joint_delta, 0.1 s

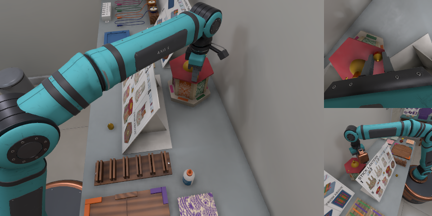R joints -65 22 71 0 87 -119, 412 738 167, 0 0 -100, 6 -100 0, 24. Base. Camera 523 168 700, -25 56 -79, 92 39 -2

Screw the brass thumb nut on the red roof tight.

R500500501501500810490 B500500500
